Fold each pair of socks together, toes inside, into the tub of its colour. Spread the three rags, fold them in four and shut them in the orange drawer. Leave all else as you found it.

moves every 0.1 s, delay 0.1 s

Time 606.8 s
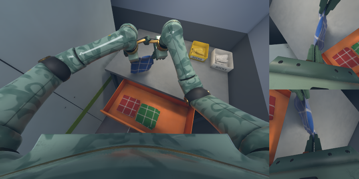C560 R532602369485590542483456588004e570590292 L505601364516587546516544411003e433564306 E500560

hold
L500499499
hold
hold
hold
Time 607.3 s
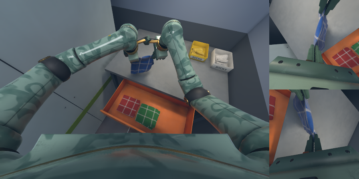C560 R532602369485590542483456588004e570590292 L505601364516587546517543411003e433564306 E500560

hold
B499500498
B495501489
B488502476
B481503461
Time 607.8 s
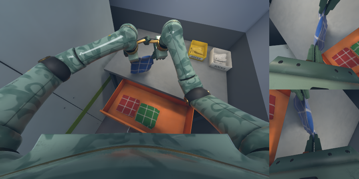C560 R532602369485590541483456588004e570590292 L505601364516587546517543411003e432564305 E500560

B474503448
B469505437
B466506430
B465507427
B464506425
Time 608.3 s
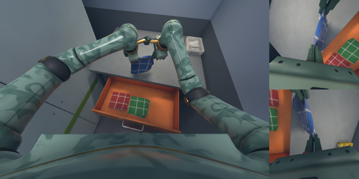C560 R532602369485590542483456588004e568590296 L505601364516587546517543411003e430564306 E500560

B465506428
B466506431
B470505439
B476504451
B482503464
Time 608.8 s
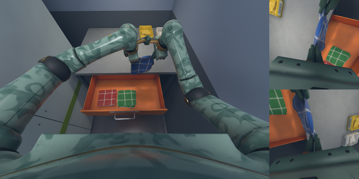C560 R532601369484590542483456588004e569591295 L505601364516587546516544412003e431564306 E500560

B489501478
hold
hold
hold
hold
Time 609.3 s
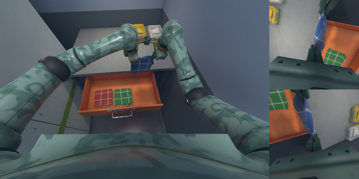C560 R532602369485590542483456588004e570590291 L505601364516587546517544411003e433564306 E500560

hold
hold
hold
hold
hold
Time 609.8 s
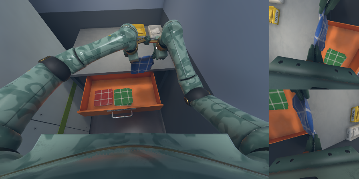C560 R532602369485590542483456588004e570590292 L505601364516587546517543411003e433564306 E500560

hold
hold
hold
hold
hold
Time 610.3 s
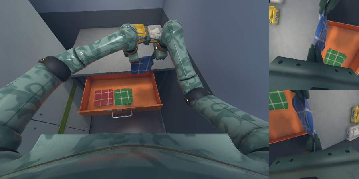C560 R532602369485590542483456588004e570590292 L505601364516587546517544411003e433564306 E500560

hold
hold
hold
hold
hold
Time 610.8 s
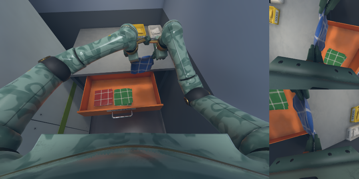C560 R532602369485590542483456588004e570590292 L505601364516587546517544411003e433564306 E500560

R500515495498503499500 L499515498498503500500
R500530490495505498500 L498531497495505499500
R500537490494506498500 L498538497494506499500
R500535494495506498500 L499537498495505499500
R500537499495505498500 L499537500495503499500
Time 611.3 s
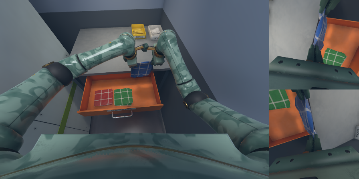C560 R532614366490593536489463592004e570593289 L505614363520590539511537408003e433569304 E500560

R500535504495502498500 L499535504495501500500
R500534507495500499500 L499534508496501500500
R500533509496500499500 L499534510496500500500
R499530510499500499500 L498531510499500500500
R499527508501500500500 L499528508
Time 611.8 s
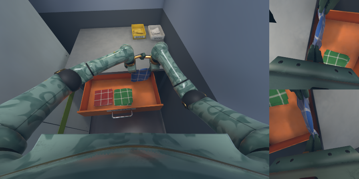C560 R531633370494596529491471595004e568593289 L504633367521593531509529405003e438575301 E500560

R500520499 L499520499
R501513488 L501513487500500500500
R502508478500500500500 L501508478
R502507473499500500500 L502507473499500500500
R503508473 L502508473498500500500
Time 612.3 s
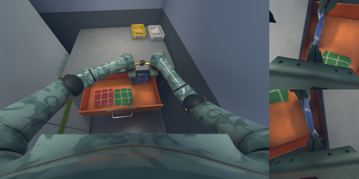C560 R532641365493595529491470595004e569596286 L504641362521593531509530405003e439580299 E500560

R502508475498500500500 L502508475
R502509476 L502509476498500500500
R502510477499500499500 L502510476
R502513476498500499500 L502513476498500500500
R502515477 L502515477498500500500
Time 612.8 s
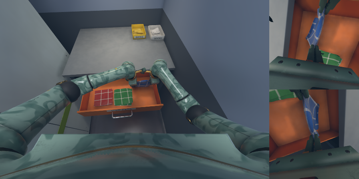C560 R533647352494596527491472596004e574603276 L506647349521593529509528404003e434585295 E500560

R502518478497500500500 L502518478497500500500
R502521478497500500500 L502521478497500500500
R502523478497500500500 L502523478498501499500
R502524478498500500500 L502524477498501499500
R502525479498500500500 L502524478497500500500
